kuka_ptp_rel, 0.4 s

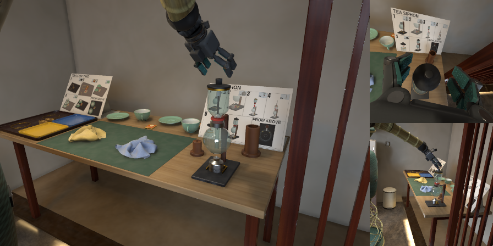R joints 156 19 36 106 101 35 67, 816 -56 391, 73 9 -68, 13 -99 1, 90. Torso joints 519. Base. Camera 207 -612 473, 61 73 -31, 77 -64 -1

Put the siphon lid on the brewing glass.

PTP_REL {A1 4.30, A2 5.79, A3 4.79, A4 5.60, A5 0.03, A6 6.82, A7 0.25}
